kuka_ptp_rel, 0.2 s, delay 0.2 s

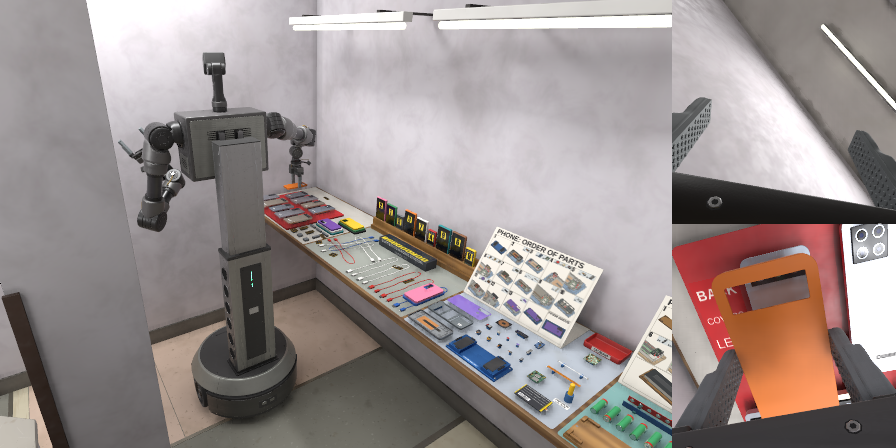R joints 54 57 -61 50 -76 -13 -13, 493 -614 940, 0 0 -100, -100 0 0, 68. L joints 3 14 -42 139 69 49 -137, 320 330 1371, 6 55 83, -52 -69 50, 110. Torso joints 923. Base. Camera -1778 653 1790, 75 -52 -40, -56 -83 2

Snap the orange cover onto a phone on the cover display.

R: PTP_REL {A1 -0.76, A2 -1.90, A3 -0.84, A4 -4.17, A5 2.41, A6 1.04, A7 -2.28}
R: GRIP(58.4)
L: PTP_REL {A1 -0.10, A2 0.08, A3 0.08, A4 0.09, A5 0.08, A6 -0.01, A7 0.14}
